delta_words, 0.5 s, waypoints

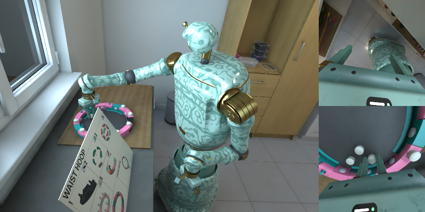R -339 708 944, 0 100 -1, -57 -1 -82, 23. L 204 843 581, 0 100 0, -45 0 89, 110. Base. Camera 1533, 5 54 84, 100 -8 0

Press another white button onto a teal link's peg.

R left 39 up 48 away 9 cw 22 close 23 B500500500
